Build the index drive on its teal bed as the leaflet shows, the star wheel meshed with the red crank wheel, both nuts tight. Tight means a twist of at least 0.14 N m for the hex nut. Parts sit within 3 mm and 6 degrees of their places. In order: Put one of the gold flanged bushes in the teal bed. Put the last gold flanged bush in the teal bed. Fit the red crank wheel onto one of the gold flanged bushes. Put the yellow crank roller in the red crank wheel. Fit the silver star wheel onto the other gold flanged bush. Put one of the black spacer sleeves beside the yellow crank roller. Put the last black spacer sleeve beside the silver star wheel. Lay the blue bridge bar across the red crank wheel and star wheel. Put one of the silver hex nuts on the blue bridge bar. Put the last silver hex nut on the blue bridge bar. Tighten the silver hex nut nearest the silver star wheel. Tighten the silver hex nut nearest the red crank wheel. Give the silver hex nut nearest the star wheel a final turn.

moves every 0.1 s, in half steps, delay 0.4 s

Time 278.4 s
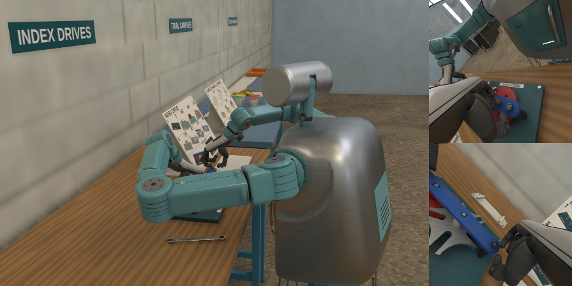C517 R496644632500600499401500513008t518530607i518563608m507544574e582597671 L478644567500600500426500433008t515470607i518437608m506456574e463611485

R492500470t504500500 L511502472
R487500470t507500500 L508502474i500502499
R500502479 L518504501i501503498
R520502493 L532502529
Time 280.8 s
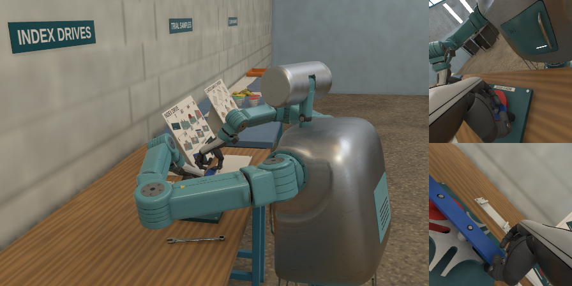C517 R493644624500600500401500513009t520530607i518564608m507544574e574597669 L482644561500600500426500432009t517470606i518436608m506456574e464610478

R502502522 L483502525t495502501
R501502523 L483502530t493502501
R496502519 L477502519t489500501
R490502513 L475502507t487497499
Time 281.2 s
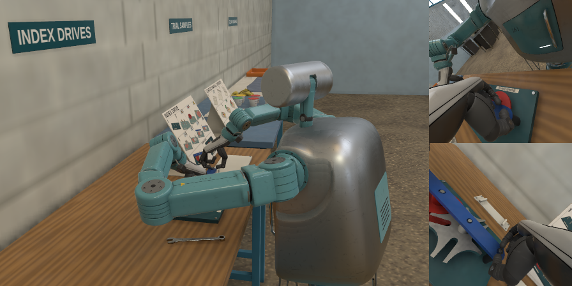C517 R496644628500600500401500513008t518530606i518564608m507544574e579596670 L483644565500600499426500433007t523468605i518436608m506456574e464610482

R494500503 L487502495t494498499
Lt500499499
Lt503499499
Lt503500500
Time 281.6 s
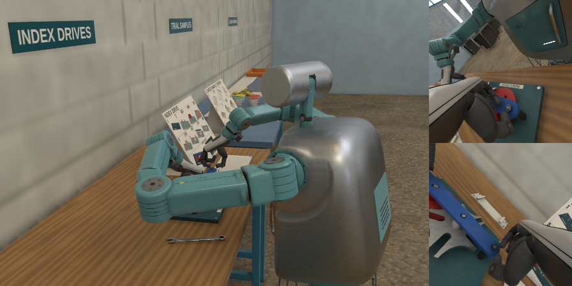C517 R496644632500600499401500513008t518530607i518564608m507544574e581597670 L479644568500600500426500432010t518471607i518436608m506456574e463610485

hold
hold
hold
hold
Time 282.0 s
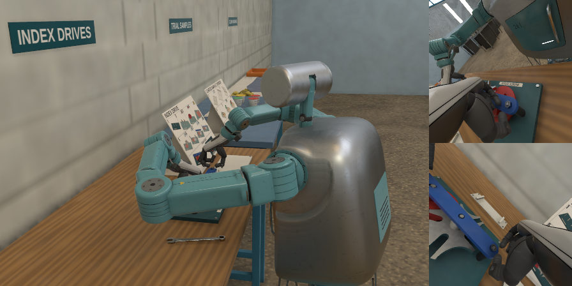C517 R495644632500600500401500513008t518530607i518564608m507544574e581597670 L478644567500600500426500433008t516470606i518436608m506456574e463610484

R487500502 L490500490
R479500500 L484500479
R487500490 L495500481
R502500480 L514500487
R504500477 L520500489
R500500475 L516500484
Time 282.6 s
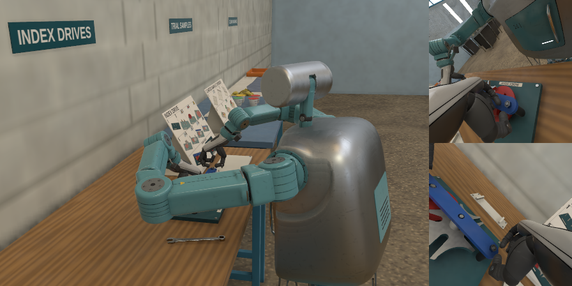C517 R495644632500600500401500513008t518530607i518564608m507544574e580597670 L477644566500600500426500433009t517470606i518436608m506456574e463610484

R492500470t505500500 L508500477
R486500472 L507502479
R501500482t504502498 L521502500
R523502492t501501499 L532500525
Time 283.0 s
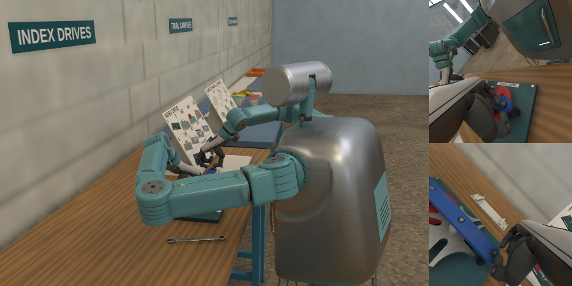C517 R494644630500600500401500514008t514530606i518564608m507544574e577597669 L478644564500600500426500433009t517470606i517435608m506456574e464610481

R524500507t499500500 L516500528
R511500518 L491500516e497494514
R500500521 L480500511
R502500522 L481500517
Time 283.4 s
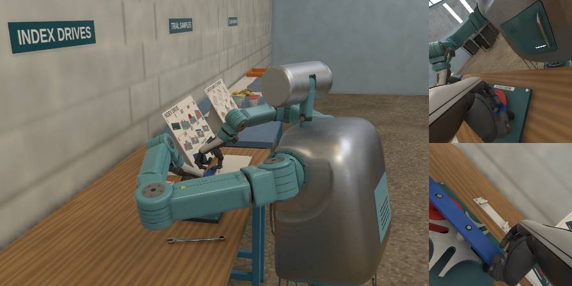C517 R493644625500600500401500513009t519530606i518564608m507544574e574597669 L481644561500600500426500432009t517470606i518436608m506456574e464611478

R503500523 L488500525t496499499
R502502522 L489500528
R486504517e497494498 L483502518t493497498
R471504511 L477502508t490495498
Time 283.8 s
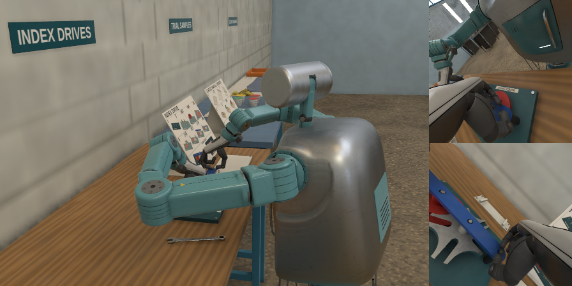C517 R496644627500600500401500513009t518530606i518564608m507544574e578597670 L482644564500600499426500432010t521471607i518436608m506456574e463610482

R480500495 L485504498t493497498
R499498481 L494500494t499499500
R504498477
R500500475 Lt502501501
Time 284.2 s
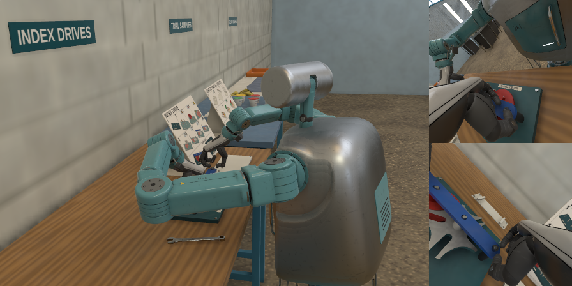C517 R495644631500600500401500513009t518530606i518564608m507544574e580597670 L480644567499600500427500432011t522472607i518436608m506456574e463610484

R491500472
R486500472t505501499
R502502480t505502499
R518502492t503503498
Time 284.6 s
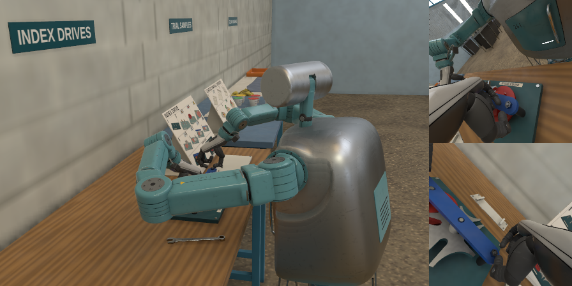C517 R494644630500600500401500514009t514530607i518564608m507544574e578597670 L478644567500600500426500433008t517469606i518436608m506456574e463610484

R524500507t500501500
R511498518t498500500
R503500520
R503500520
